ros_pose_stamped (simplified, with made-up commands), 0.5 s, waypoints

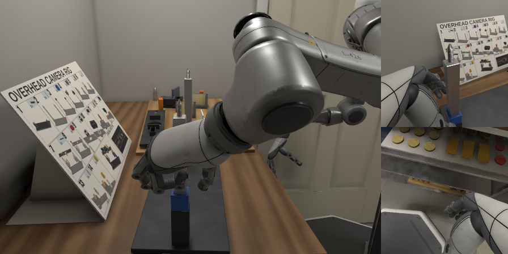R 300 -20 556, -62 1 -78, 73 36 -58, 104, tips 9 -10 133, 25 112 135, 7 113 135, -11 113 131. L 252 872 938, 26 -41 -88, -86 -51 -2, 58, tips 13 -14 134, 26 -88 135, 7 -88 135, -11 -44 71. Base. Camera 7 1220 1177, 51 -79 -33, -84 -54 0
right_pose: {position: {x: 0.2996, y: -0.0201, z: 0.5558}, orientation: {x: -0.535, y: -0.778, z: 0.182, w: 0.275}}
right_gripper: {position: 0.1037}
right_thumb: {thumb_x: 0.0088, thumb_y: -0.0100, thumb_z: 0.1331}
right_index: {index_x: 0.0249, index_y: 0.1123, index_z: 0.1349}
right_middle: {middle_x: 0.0065, middle_y: 0.1127, middle_z: 0.1353}
right_ring: {ring_x: -0.0114, ring_y: 0.1131, ring_z: 0.1313}
left_pose: {position: {x: 0.2522, y: 0.8717, z: 0.9383}, orientation: {x: 0.841, y: -0.480, z: 0.221, w: 0.116}}
left_gripper: {position: 0.0580}
left_thumb: {thumb_x: 0.0126, thumb_y: -0.0138, thumb_z: 0.1338}
left_index: {index_x: 0.0257, index_y: -0.0880, index_z: 0.1351}
left_middle: {middle_x: 0.0068, middle_y: -0.0880, middle_z: 0.1351}
left_ring: {ring_x: -0.0110, ring_y: -0.0438, ring_z: 0.0711}
base: {forward: 0.0000, left: 0.0000, turn_left: 0.000}

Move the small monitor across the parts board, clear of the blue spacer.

right_pose: {position: {x: 0.3001, y: -0.0203, z: 0.5564}, orientation: {x: -0.535, y: -0.778, z: 0.182, w: 0.276}}
right_thumb: {thumb_x: 0.0088, thumb_y: -0.0099, thumb_z: 0.1331}
right_index: {index_x: 0.0249, index_y: 0.1122, index_z: 0.1349}
right_ring: {ring_x: -0.0114, ring_y: 0.1130, ring_z: 0.1314}
left_pose: {position: {x: 0.2525, y: 0.8719, z: 0.9377}, orientation: {x: 0.841, y: -0.480, z: 0.221, w: 0.116}}
left_gripper: {position: 0.0582}
left_thumb: {thumb_x: 0.0120, thumb_y: -0.0138, thumb_z: 0.1338}
left_index: {index_x: 0.0257, index_y: -0.0882, index_z: 0.1351}
left_middle: {middle_x: 0.0067, middle_y: -0.0881, middle_z: 0.1351}
left_ring: {ring_x: -0.0110, ring_y: -0.0441, ring_z: 0.0706}
